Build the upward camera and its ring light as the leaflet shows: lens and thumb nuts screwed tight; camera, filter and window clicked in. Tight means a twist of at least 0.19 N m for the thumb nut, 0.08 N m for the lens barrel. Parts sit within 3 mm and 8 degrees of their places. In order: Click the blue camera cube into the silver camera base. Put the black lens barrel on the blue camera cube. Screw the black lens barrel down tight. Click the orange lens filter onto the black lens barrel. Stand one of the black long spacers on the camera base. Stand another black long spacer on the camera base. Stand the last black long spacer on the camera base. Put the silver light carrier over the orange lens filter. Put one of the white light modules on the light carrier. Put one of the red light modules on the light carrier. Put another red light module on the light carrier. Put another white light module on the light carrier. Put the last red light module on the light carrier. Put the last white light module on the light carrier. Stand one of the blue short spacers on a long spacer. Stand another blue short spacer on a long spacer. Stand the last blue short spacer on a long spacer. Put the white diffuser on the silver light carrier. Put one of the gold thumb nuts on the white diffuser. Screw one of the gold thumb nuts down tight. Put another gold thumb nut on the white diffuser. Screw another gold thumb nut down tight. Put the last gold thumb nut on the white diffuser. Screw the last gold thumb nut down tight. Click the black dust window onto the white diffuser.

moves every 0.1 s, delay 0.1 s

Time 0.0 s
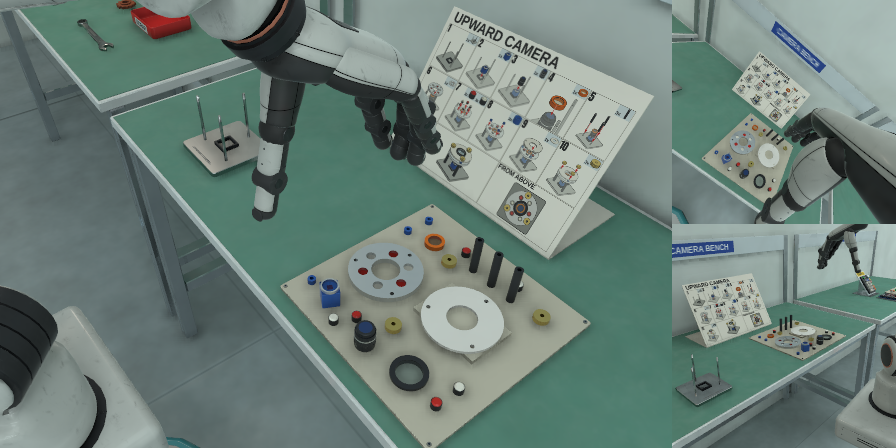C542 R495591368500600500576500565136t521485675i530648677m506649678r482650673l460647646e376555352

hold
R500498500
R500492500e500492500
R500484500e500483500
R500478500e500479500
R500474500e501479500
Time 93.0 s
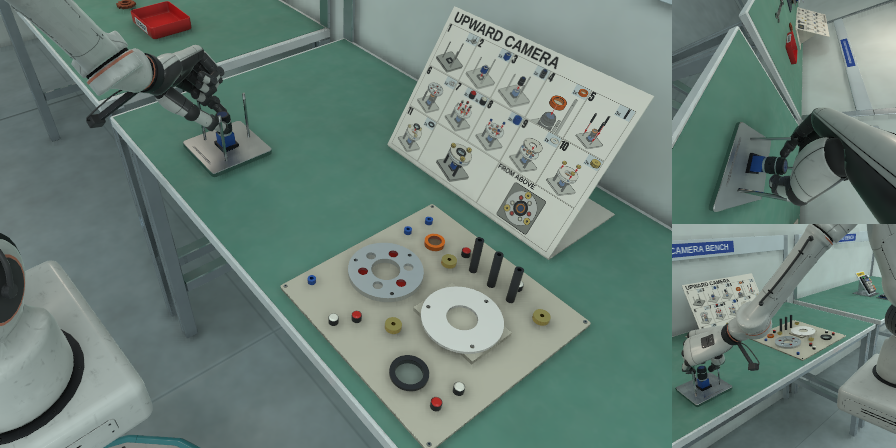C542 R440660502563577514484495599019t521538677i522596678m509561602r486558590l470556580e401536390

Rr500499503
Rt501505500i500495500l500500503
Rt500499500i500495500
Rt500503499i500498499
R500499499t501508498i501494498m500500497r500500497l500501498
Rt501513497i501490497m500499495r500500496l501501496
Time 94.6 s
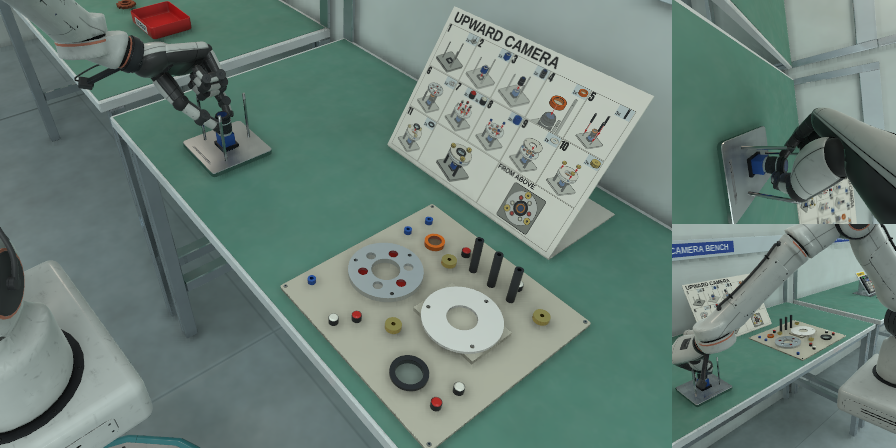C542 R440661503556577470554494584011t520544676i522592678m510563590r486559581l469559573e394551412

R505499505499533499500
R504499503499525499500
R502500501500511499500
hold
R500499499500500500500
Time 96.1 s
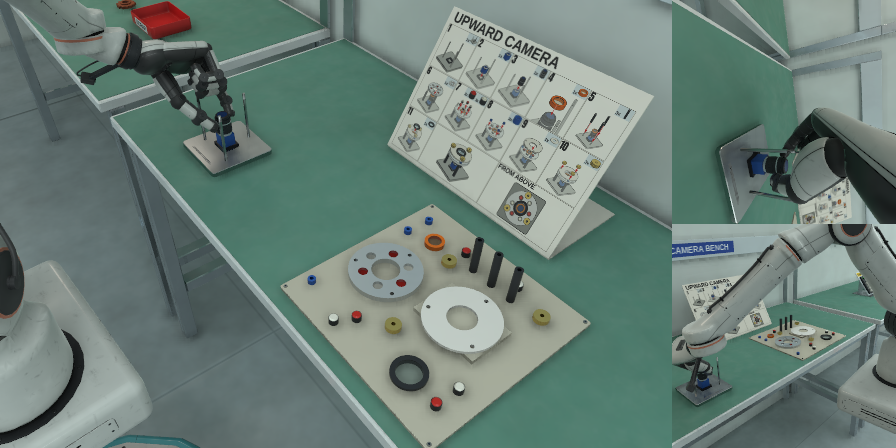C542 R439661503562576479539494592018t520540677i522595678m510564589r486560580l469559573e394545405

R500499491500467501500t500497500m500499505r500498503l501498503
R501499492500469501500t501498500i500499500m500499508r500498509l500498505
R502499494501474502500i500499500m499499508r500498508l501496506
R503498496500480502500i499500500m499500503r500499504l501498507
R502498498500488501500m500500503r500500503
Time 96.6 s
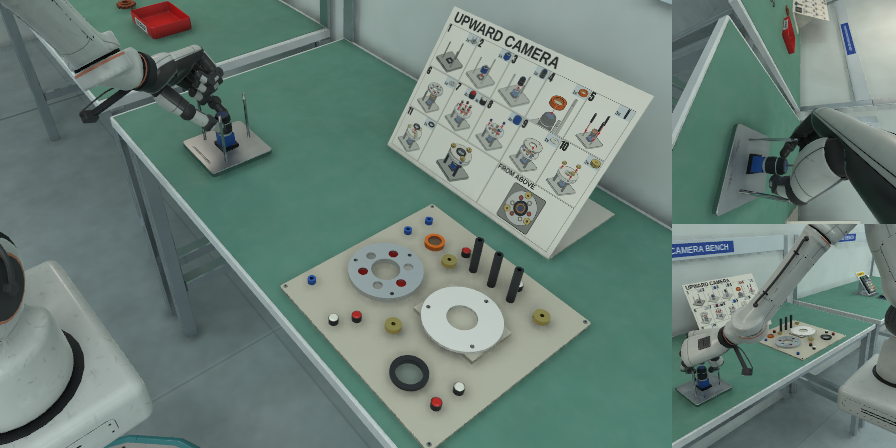C542 R440660502564576512487495599020t521538677i522595678m509563597r486557588l470555580e401536391

Rm500500503r500500503l500501504
R501499499m500500503r500500503l500500502
Rm500500503r500500503l500500502
Rm500500503
Rm500500503
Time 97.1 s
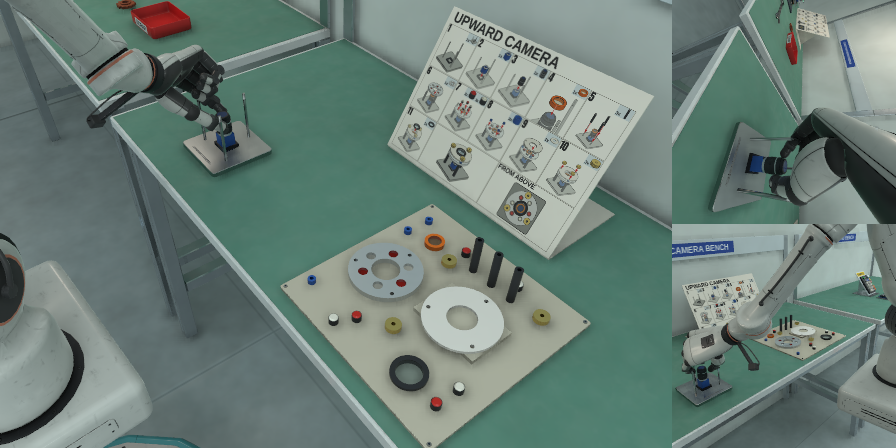C542 R440660502563576515484495598020t521538677i521596678m509562602r486557593l470555585e401536390

Rt500505500i500495500m499500504
Rr500500501
Rt500505500i500495500
Rt500499500i500498500
Rt501504499i501495499m500500499r500500499l501500499
Rt501509498i501491498m500500496r500500496l501501496
Rt501513497i502488497m500500495
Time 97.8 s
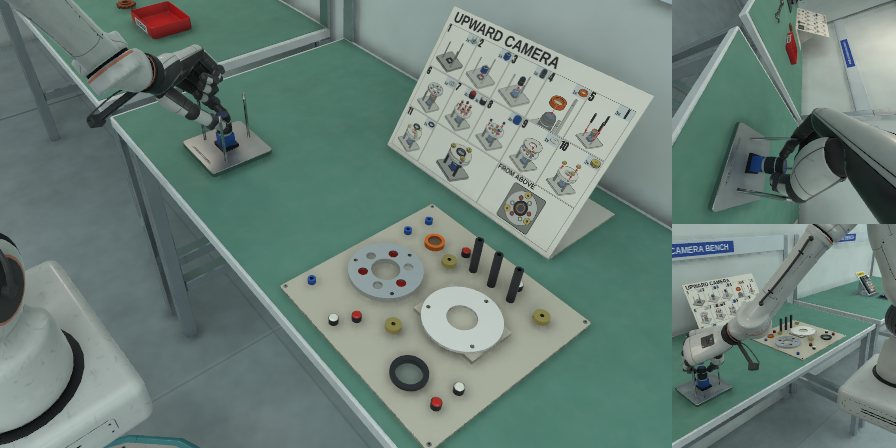C542 R440660502563576515484494599013t521542677i522592678m509562604r486557593l470555584e401536390

Rm500500495r500500496l501501496
R500500499500503500500t501513497i502487497m500500496r500500496l501501496
R499501499500511500500m500500496r499500496
R498502500500519500500m500500496r499501496l500500497
R498502502500525500500i501487496m500500496r500501496l500500497
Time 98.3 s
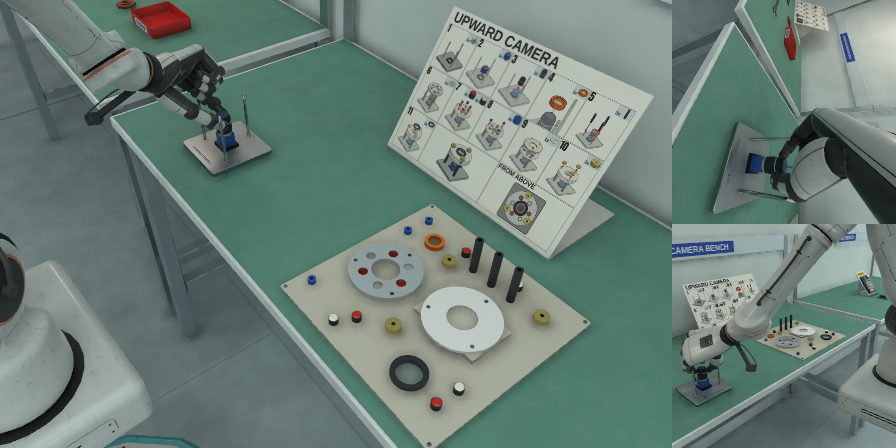C542 R440660502564577508495494600012t521544677i522591678m509562597r486557586l470557578e399537393

R498502503499530500500m500500496r500501496l500501497
R499502505499534500500m500500496r500501496l500501497
R500501505499536500500
R501501505499535499500t503512497m500501497r499502498l500501498
R502501505499535499500
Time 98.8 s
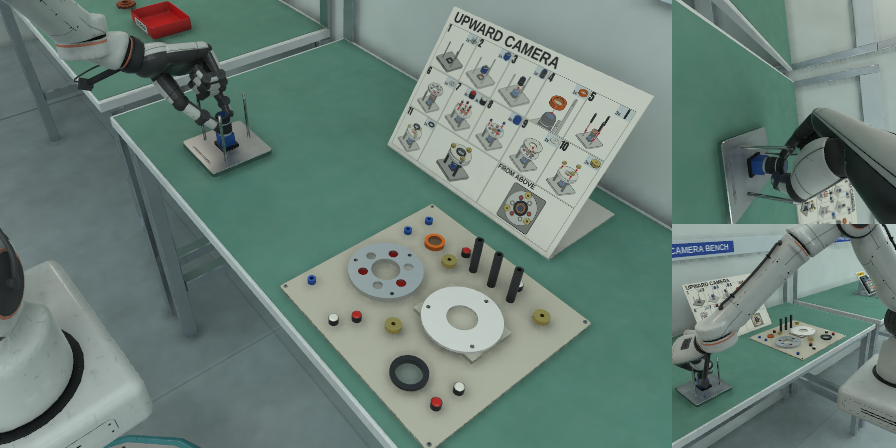C542 R440660503556577470553495585011t520544676i521592678m509562591r486559580l469558573e394551411

R504499504499533499500
R504499503499526500500
R502500501500513500500
hold
hold
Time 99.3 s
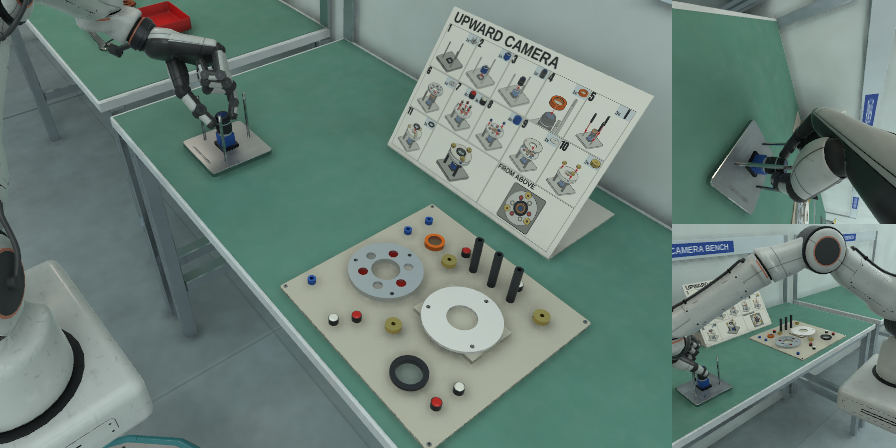C542 R440660504538577449583495555012t520544677i521591678m509563589r486560580l469559572e394564423

R500499499500500499500t503510498i501490498m500501500r500501499
R499499499500498499500t501504499i500496499r500501500
R497499497500487500500t500499500i500501500m500499500r500499500
R495499494500474500500t500499500m500499500r500499500
R495498492501468500500t500498500i500501500
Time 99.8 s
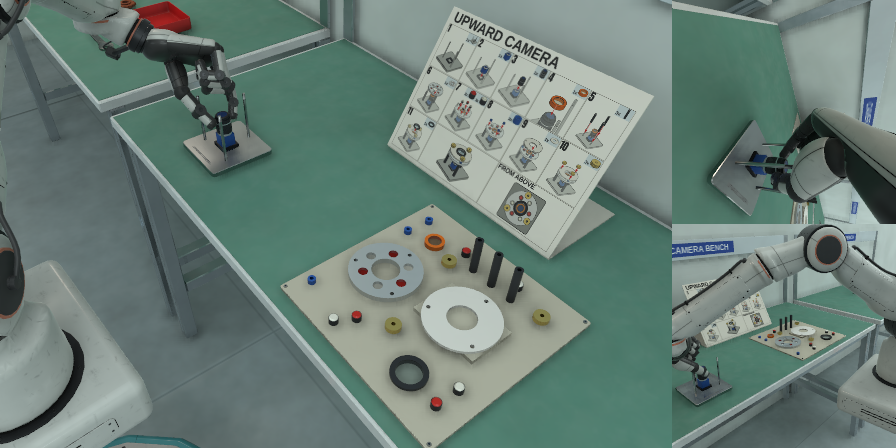C542 R440660504545576454575495566014t520542677i521593678m509563589r486560580l469559572e393557417

R496499491501466500500t500497500i500502500
R497499491501465501500t500496500i500502500
R498500491501464501500i500502499
R500499492501467501500t500499500
R501499493501469502500t500499500i500499500m500499505r500499503l501498503
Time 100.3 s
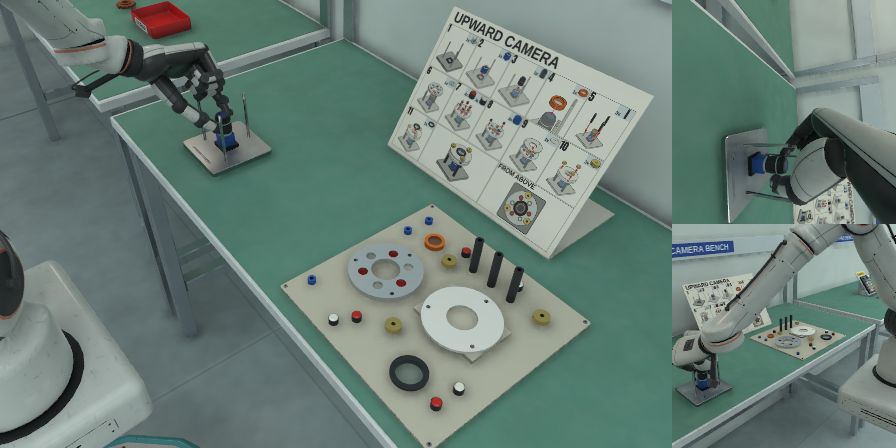C542 R439661502565576491520495598020t520538677i521596678m509563589r486559580l469559572e397540398

R502498495500474502500t501499500m500499508r500498509l500498504
R503498496500480502500m500501510l500500506
R502498498500489501500m500500508r500499504l501499506
R501499498500496501500m500500507r500500503l501499503
Rm500499505r500500503l500500502
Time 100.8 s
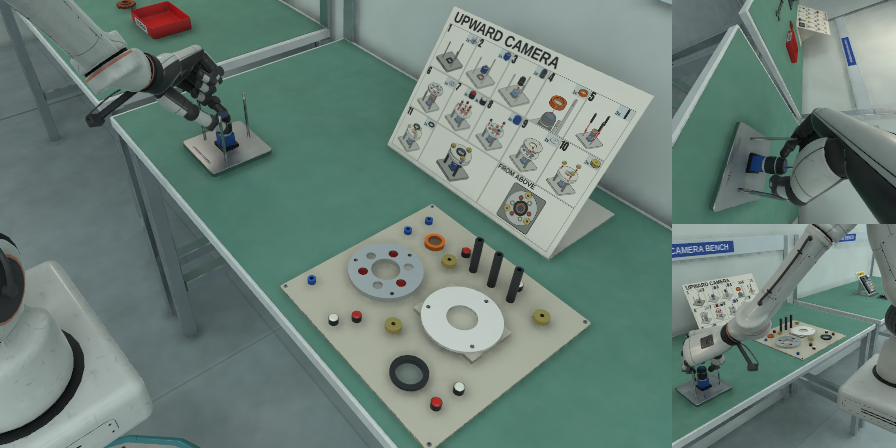C542 R440660502563576514484495599020t521537677i521596678m509562601r486557588l469557580e401536390

Rm499500503r500500503l500500502
Rm499501502r500500503l500500502
Rr500500503l501500502
Rt500505500i500495500l501499503
hold
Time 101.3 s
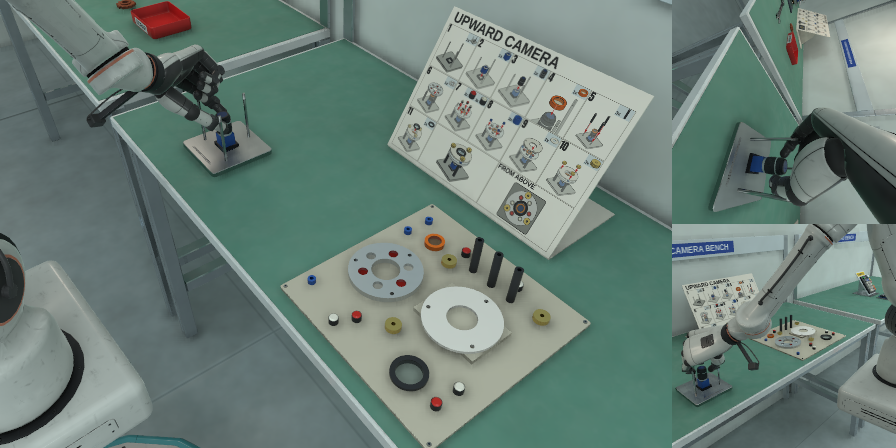C542 R440660502562577514484495599020t521538677i521596678m509562605r486557593l469557583e402536390

Rt500505500i500495500
Rt501501500i500499500
Rt501504499i501495499m500500499r500500499l500500499
Rt501508497i501490497m500500496r500500496l501500496
Rt501512497i501487496m500500495
Rm500500495r500500496l501501496
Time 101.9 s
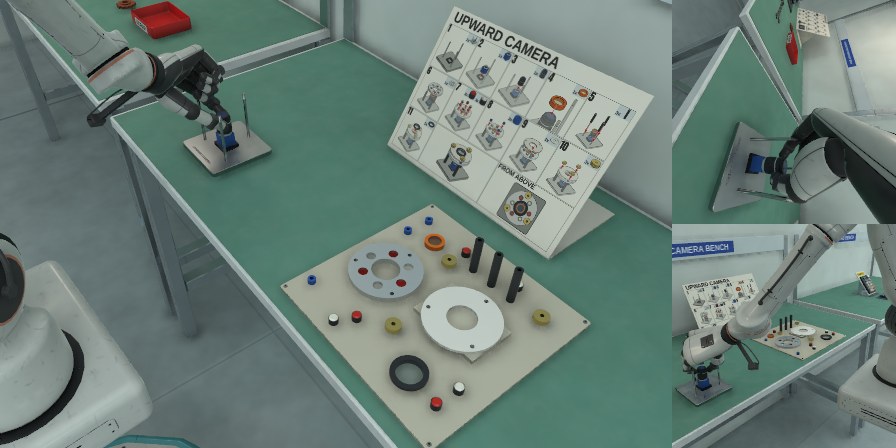C542 R440661502562577514484495599012t521543676i522591678m509562602r486557591l470556581e402536390

R500499499501505500500m500500496r500500496l501501496
R499501499501514500500m500500496r500500496
R498502499500522500500t501510498i502490498m500500496r500501496l500501497
R497502501500528499500i502489497m500500496r500501496l500501497
R497502503499532499500i502487497m500500496r499501496l500501497
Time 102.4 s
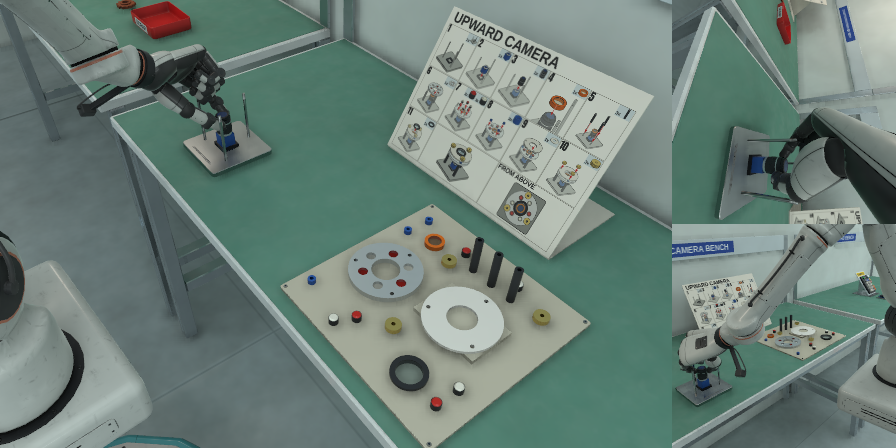C542 R440661502564577496514493599012t520544676i522592678m509562595r486557584l470558576e397539397

R499502505499535500500m500500496r499501496l500501497
R501501505499538500500m500501496
R503500505499536499500r500502498l500501498
R505499505499534499500
R505499503499525500500
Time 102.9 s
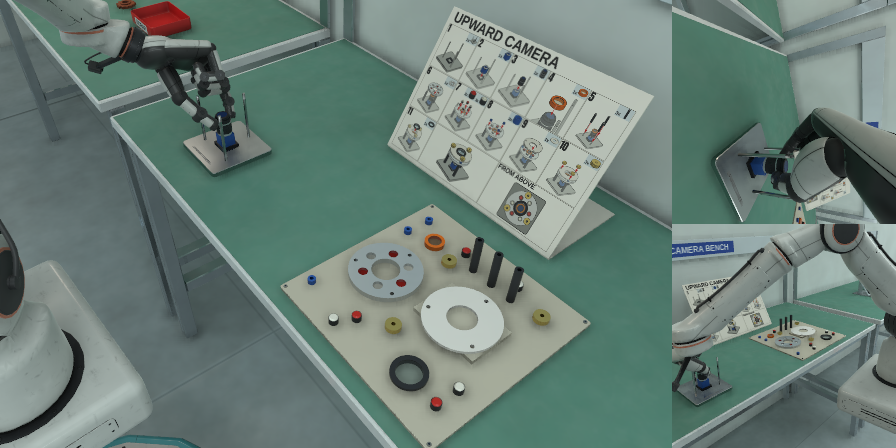C542 R440660504546577457573494568012t521544676i522591678m509563589r486559580l469559572e393557417

R503500501499511500500t502510497m500501499r499502499
hold
R500499498
hold
R500499499500500499500t501505499i501494499
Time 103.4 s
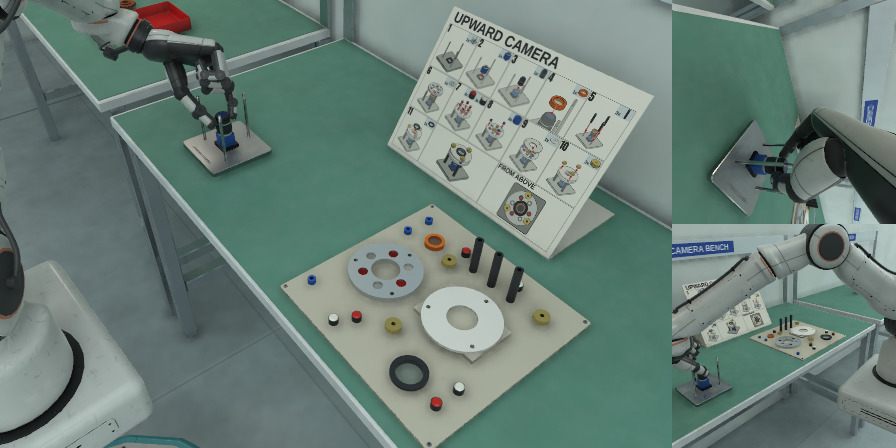C542 R440660504542577451579495561013t521544676i522591678m509564589r485561579l469559572e393561421

Rt499500500i500499500
R499499497501493499500t500499500i500501500
R496499494500480500500t500498500i500501500
R494499492500470500500t500498500i500502500
R495499491501464500500t500497500i500502500
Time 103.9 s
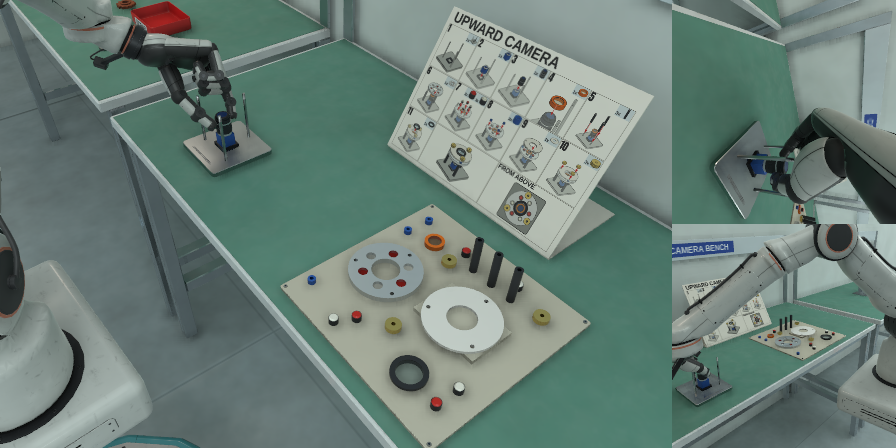C542 R439661503554576463561495579017t521541676i522595679m509564589r485561579l469559572e393552413

R497500490501462501500t500497500i500502499
R499499490501464501500
R501499491501466501500
R502498494500470502500i500499500r501500500l499500500
R503497496500475502500m500499505r501498503l500498503
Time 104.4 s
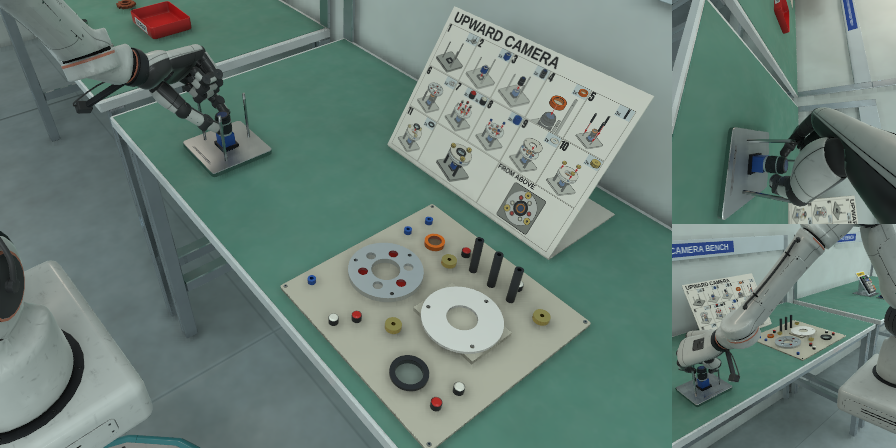C542 R440661502565576504500495600021t521538676i522596678m509564589r486561579l468559572e399538394

R502497498500482501500m500497510r501499505l500498505
R501499498500491501500t501499500m500497511r500496507l501498508
Rm500497506r499498509l501499506
Rm500499504r499499506l501500504
Rm500500503r500501505l501500502
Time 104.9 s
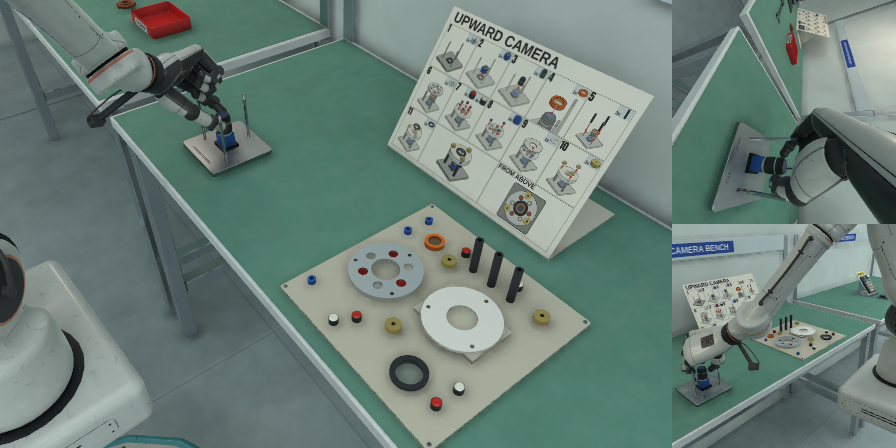C542 R440660502563576515484495599019t521538676i522596678m509560601r486557590l469557581e401536390

Rt500504500i500496500m500502505r500500504l501499504
hold
Rt500504500i500495500r500500501
Rt500503500i500495500
Rt500503500i499500500
Rt500504499i500494498m499500499r500500499l500500499
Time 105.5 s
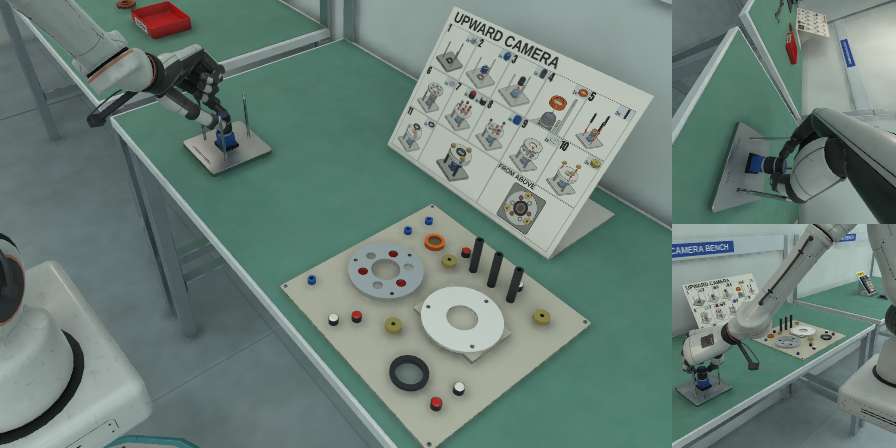C542 R440660502563577514484495599013t522542677i521592678m509562605r486557594l470556585e402536390

Rt501512497i502487496m500500496r500500496l501500496
Rt501518495i503480494m500499495r500500496
Rt501518495m500500495r500500496l501501496
Ri503481494m500500495r500500496l501501496
Rt502518495m500500496r500500496
R500501498m500500496r500501496l500501497
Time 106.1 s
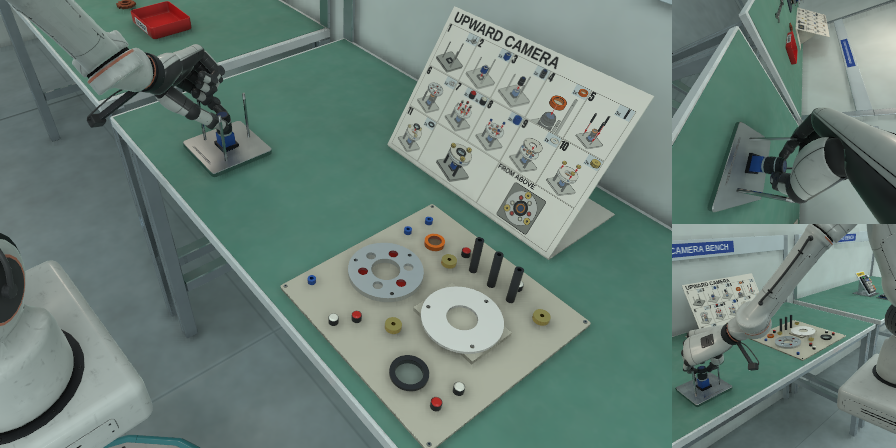C542 R440660502563577514484495599011t522543676i522590678m509562598r486557587l470557578e402536390

Rm500500496r500501496l500501497
Rm500500496r499501496l500501497
Rm500500496r499501496l500501497
hold
Rm500501497r500502498l500501498
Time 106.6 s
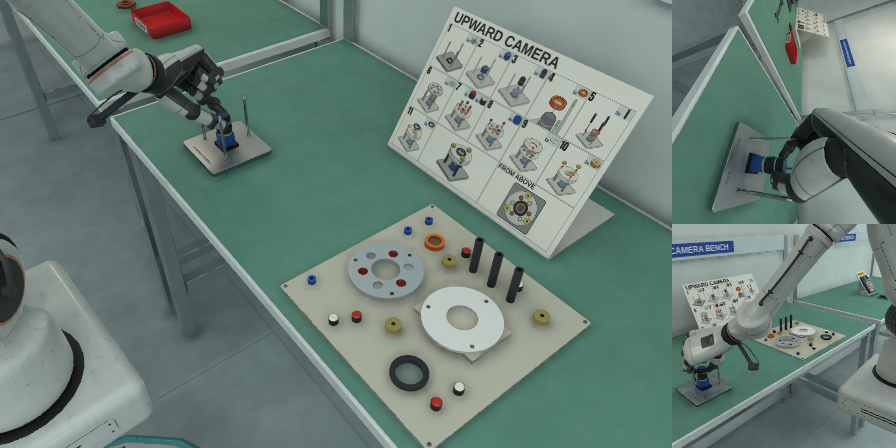C542 R440660502563576515484494599011t521543676i522590678m509562591r486558581l469558573e402536390

R500501499500503500500
R500502499500508500500m500502499r500502499
R500502500500514500500
R501502502500518500500
R501502502499516500500
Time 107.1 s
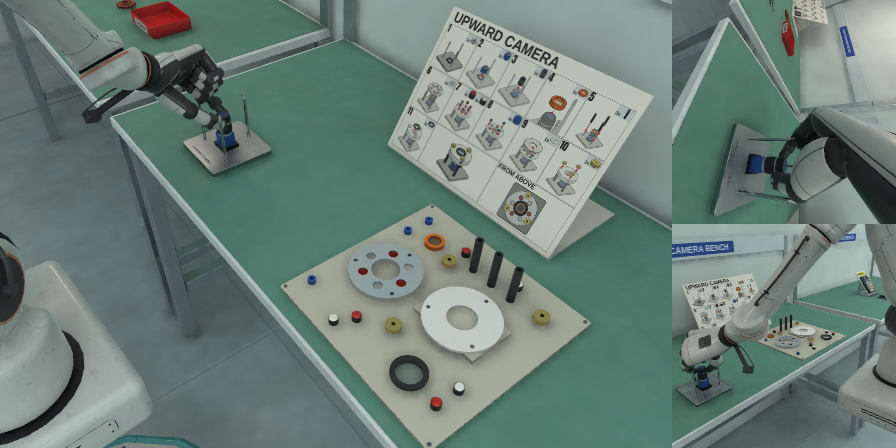C542 R440660502564577505499494600012t521543676i522590678m510564589r486560580l469559572e399538394

R501502500499508500500
hold
hold
R501501501500512500500
R501501503500523500500
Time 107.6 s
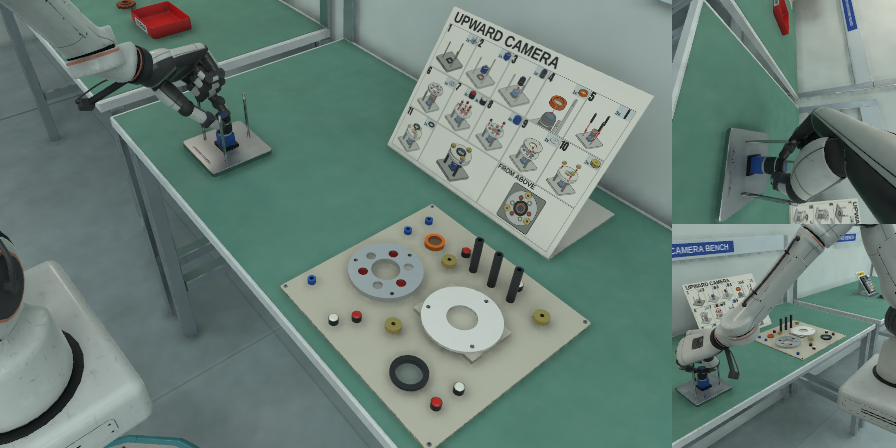C542 R440660502564577497512494599012t521543676i522590677m510564589r486560580l469559572e397540398

R500502502499518500500
hold
Rt504519494i502482495r499501499
hold
R501501499500501500500
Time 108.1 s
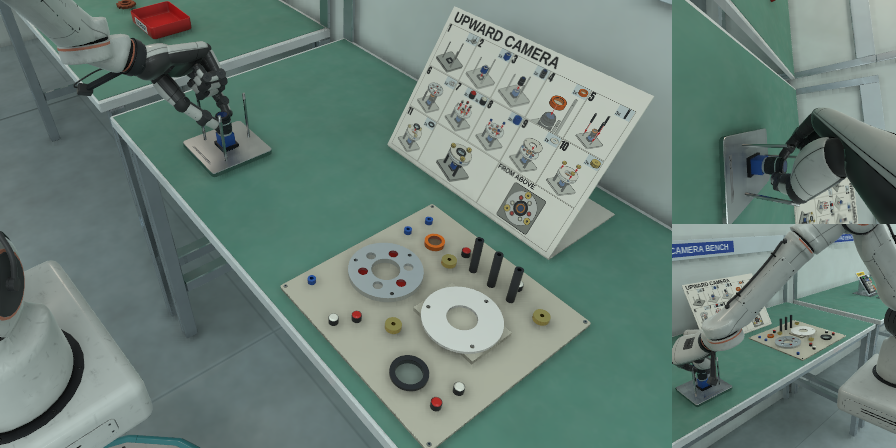C542 R440660503562577484532495595012t520543676i522590677m510564589r486561579l469559572e396543402

R501501500500508500500
R501501501500514500500
R500501501500510500500
R500501499
hold
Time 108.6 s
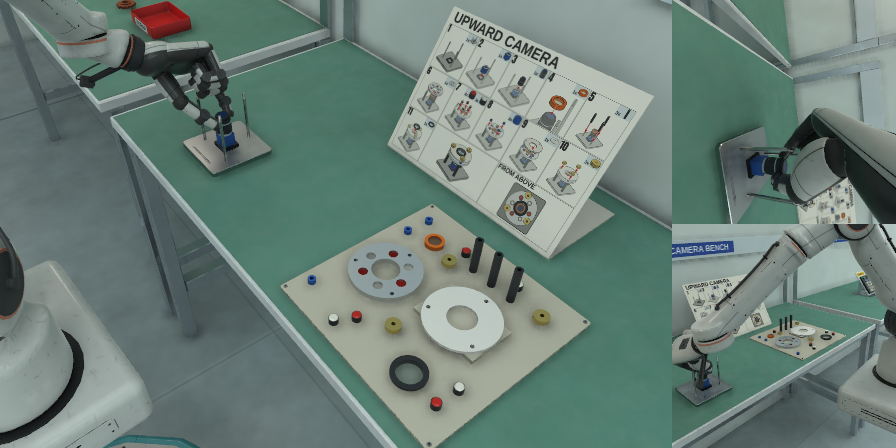C542 R440660503559577476544494589012t520543676i522589677m510564589r485561579l469559572e395546406

hold
R501500500500508500500
R501500501500515500500
R500501501499511500500
R500501499499504500500t505520495
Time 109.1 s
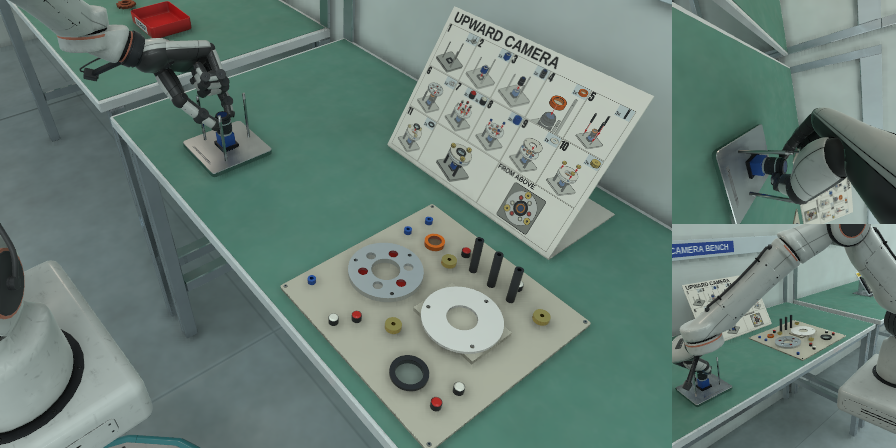C542 R440660504555577468556494583012t520543676i522589677m510564589r485561579l469559572e394550411

hold
hold
R501500500500508500500
R501500501500515500500
R500501500500511500500
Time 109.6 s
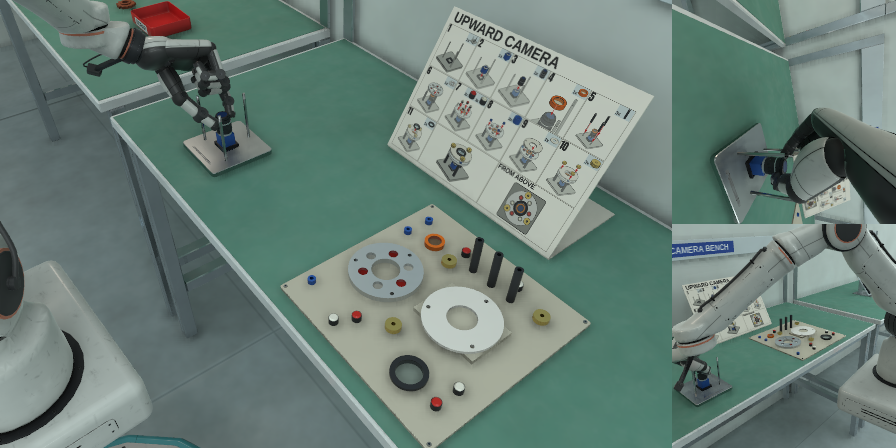C542 R440660504551577462565494576012t520543676i522590678m510564589r485561579l469559572e393554414

hold
hold
R501500500499508500500
R501500501499515500500t507520494i503483495
R501501500500512501500
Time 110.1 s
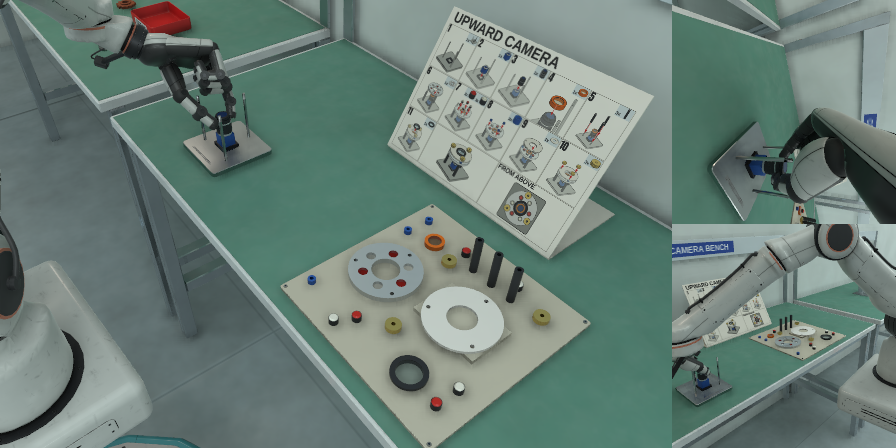C542 R440660504546577455575495566013t519543676i522589677m510564589r485561579l469559572e393559419

R500500498
hold
hold
R501501498500506500500
R501501499500511500500
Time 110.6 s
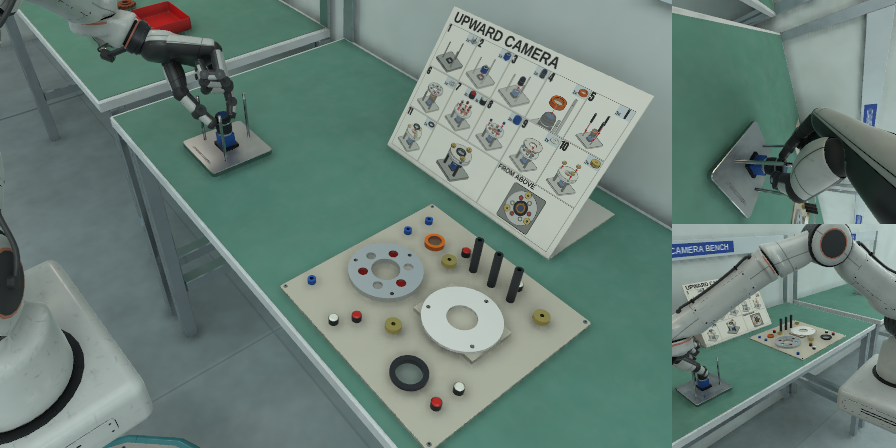C542 R440660504542577452579495561012t522544676i522590678m510564589r485561579l469559572e393561421

R501501498499509500500
hold
hold
Rt503514496i501487497
R500501496500499500500t501505499i500496499
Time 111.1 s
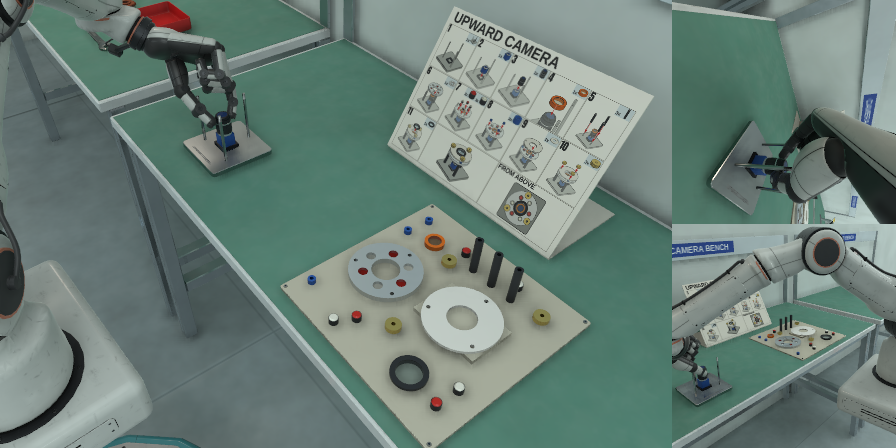C542 R440660505539577449583495555012t522544676i522590678m510564589r485561579l469559572e394564423

R498500494500487500500t500499500i500501500
R496499492500475500500t500499500
R495499490500468500500t500498500i501501500
R496500491501466500500t499497500i500501500
R497500491501465501500
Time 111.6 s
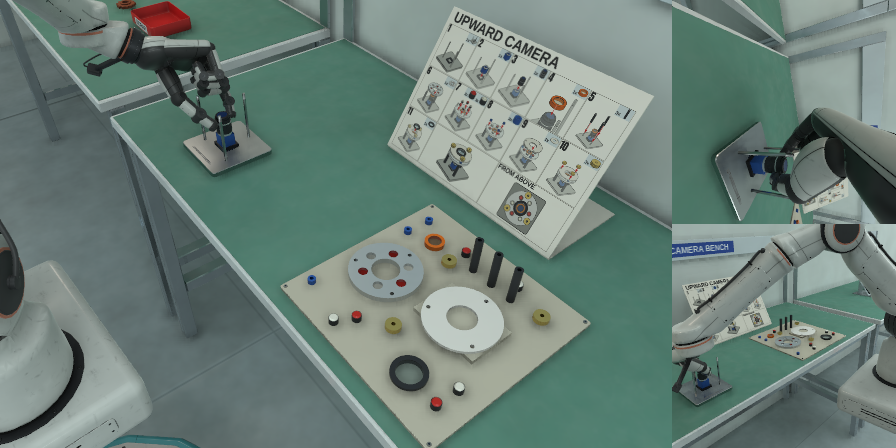C542 R440661503558576471551494586017t522541676i522594678m510564589r485561579l469559572e394549409

R498500491501465501500t500498500i500500499
R500499491501466501500
R501499492500468502500r501500500l499500500
R501499494500474502500
R501498496500480502500
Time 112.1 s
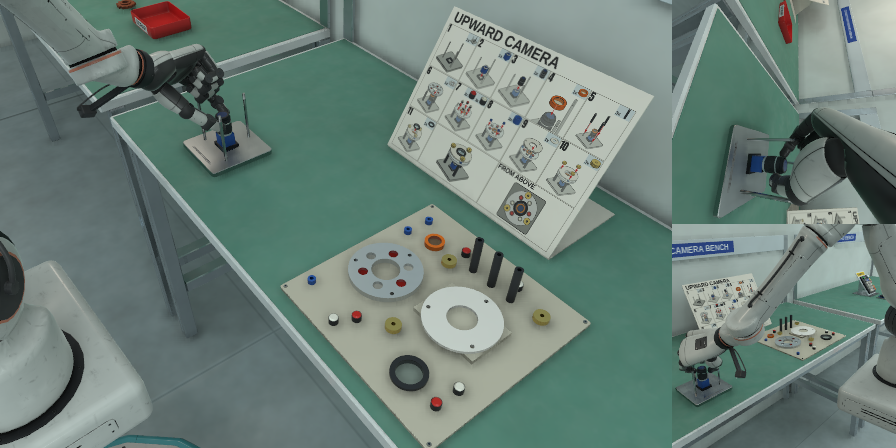C542 R440661502565576508494495600018t522539676i522594677m510564589r486561579l468559572e400537392

R500498498500489501500
Rt500499500m500499504r499499502l502498503
R500500498t500498500m500498509r500495505l501499504
R501500498500500501500i499501501m500498511r500497508l502498508
Rm500498506l501499504
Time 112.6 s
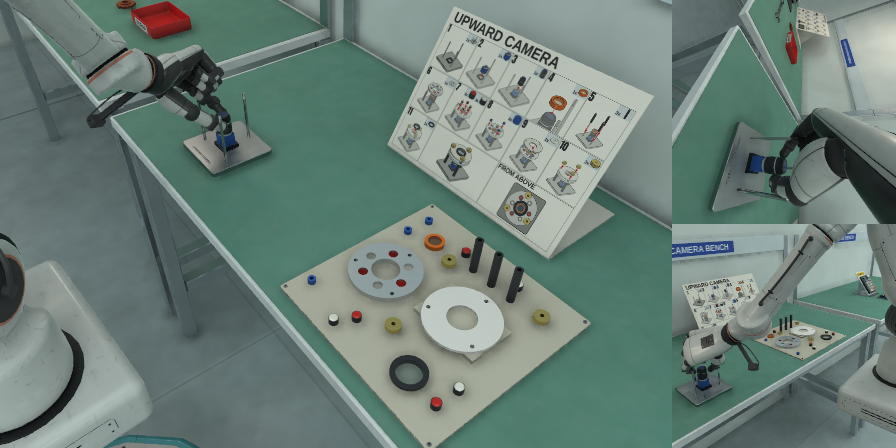C542 R440661502563577514484495599019t522538676i522595678m510562598r486557585l469557577e402536390

R500498499m499499505r500500504l500500502
Rm499500503r500500503l500500502
Rt500502501i500496500m499501505r500500506l501499506
Rt500504501i500494500
Rt500505500i500494500m500501502
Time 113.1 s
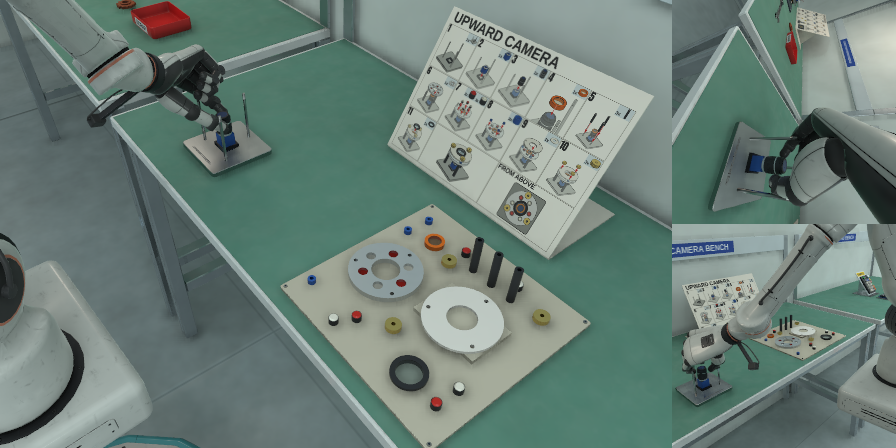C542 R440660502563577514484495599016t522539677i522593679m509561605r486557593l470556584e402536390

Rt500506500i500498500
Rt500505499
Ri501493498
Rt501510497i502485496m500500496r499501496l500500497
Rt501517495i503478494r500500496l501500496
Rt502519494i503478493m500500495r500500496l501501496
Rm500500495r500500496l501501496
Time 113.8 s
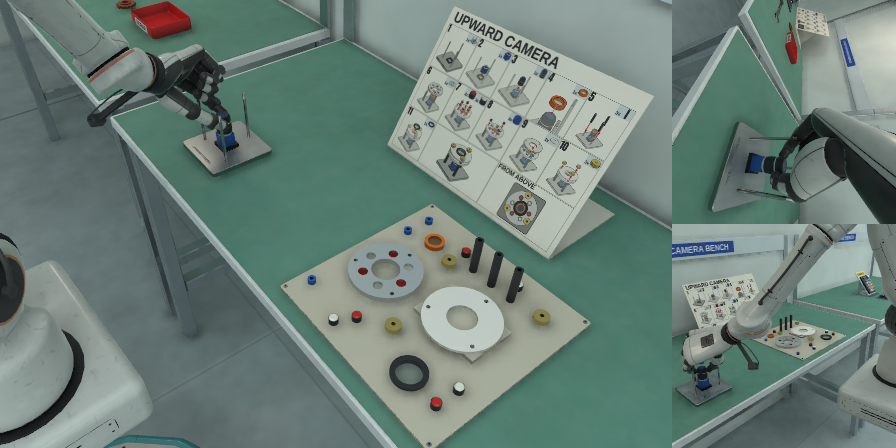C542 R440660502563577514484495599011t522543677i522590678m509562602r486557590l470556581e402536390

Rr500500496
R500501498m500500496r500501496l500501497
Rm500500496r500501496l500501497
R500501498
Rm500500496r499501496l500501497
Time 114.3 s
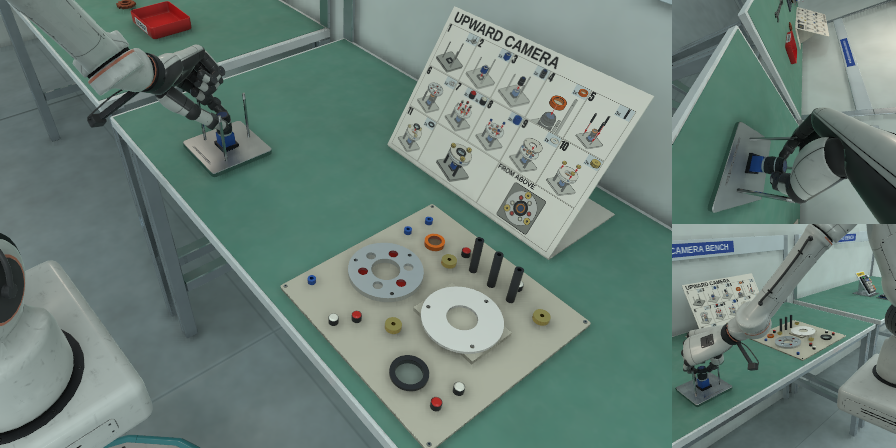C542 R440660502563577514484494599011t522543676i522590678m509562595r486558584l470558576e402536390

hold
Rm500501496r499501497l500501497
R500501498500501500500r500502498
R499501499500506500500
R498502500500512500500
